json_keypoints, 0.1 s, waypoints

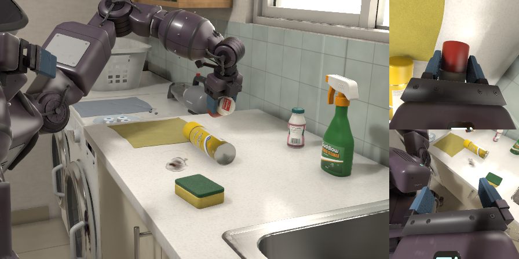R 456 -57 1189, -1 92 -40, 99 8 14, 94. L 587 608 993, -22 28 -94, 57 81 11, 52. Camera 1045 -734 1330, -36 89 -28, 93 38 1
{"right": {"points": [457.4, -167.2, 1236.8, 399.7, -61.6, 1180.5, 512.2, -53.1, 1196.8]}, "left": {"points": [612.7, 574.9, 1104.9, 607.1, 637.4, 996.5, 566.1, 578.8, 988.7]}}

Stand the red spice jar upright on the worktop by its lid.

{"right": {"points": [457.8, -167.3, 1236.5, 400.2, -61.7, 1180.2, 512.7, -53.2, 1196.3]}, "left": {"points": [609.6, 591.8, 1121.2, 626.4, 637.3, 1007.1, 598.8, 582.1, 998.1]}}
